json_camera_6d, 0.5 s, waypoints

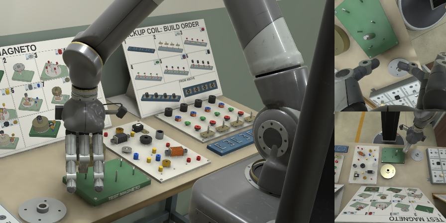R -209 127 1349, -11 91 40, 21 42 -88, 45, tips 0 -40 165, 30 122 160, 0 28 160, -30 122 160. Camera 778, 11 -91 -40
{"arm": {"position": [-0.209, 0.127, 1.349], "rotation": [0.972, 0.009, 0.236, 0.211, 0.417, -0.884], "gripper": 0.045, "thumb": [0.000, -0.040, 0.165], "index": [0.030, 0.122, 0.160], "middle": [0.000, 0.028, 0.160], "ring": [-0.030, 0.122, 0.160]}}

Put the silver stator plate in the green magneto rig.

{"arm": {"position": [-0.291, 0.198, 1.307], "rotation": [0.892, -0.086, 0.444, 0.437, 0.414, -0.798], "gripper": 0.038, "thumb": [0.000, -0.037, 0.160], "index": [0.030, 0.125, 0.157], "middle": [0.000, 0.026, 0.160], "ring": [-0.030, 0.125, 0.157]}}
